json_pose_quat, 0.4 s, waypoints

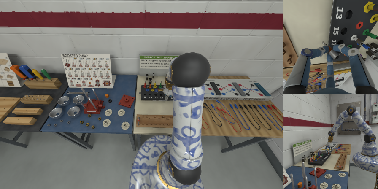R 530 -37 87, 23 -12 -97, 89 -38 26, 16, tips 0 -14 145, 16 7 147, -16 7 146. Base. Camera 16 153 727, 63 2 -78, 3 -100 0
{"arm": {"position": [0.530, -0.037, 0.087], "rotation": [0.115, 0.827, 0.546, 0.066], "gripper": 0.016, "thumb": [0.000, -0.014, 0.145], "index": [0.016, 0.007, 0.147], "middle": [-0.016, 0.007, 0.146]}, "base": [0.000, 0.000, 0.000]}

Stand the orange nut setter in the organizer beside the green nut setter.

{"arm": {"position": [0.599, -0.087, 0.092], "rotation": [0.268, 0.834, 0.460, 0.146], "gripper": 0.002, "index": [0.008, 0.006, 0.144], "middle": [-0.008, 0.005, 0.143]}}
